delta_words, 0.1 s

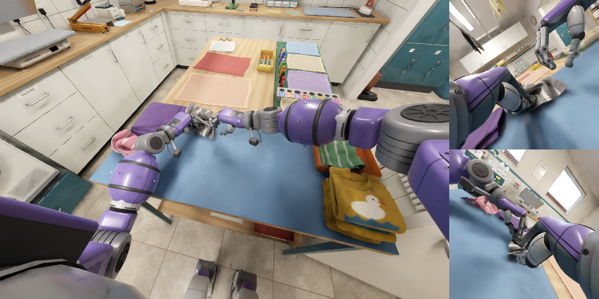R -24 439 425, -41 88 23, -77 -47 43, 20, tips 15 29 124, 21 64 125, 4 65 125, -13 65 122. L -131 465 466, 27 81 53, -37 59 -72, 0, tips 16 -40 125, 22 -54 127, 4 -52 125, -13 -47 122. Base. Camera 502, 0 80 60, 100 0 0

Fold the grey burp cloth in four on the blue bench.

R left 3 away 2 ccw 2 open 1t500500500i500500500m500500500r500500500 L left 2t502478490i497518493m501507496r500500500 B500500500
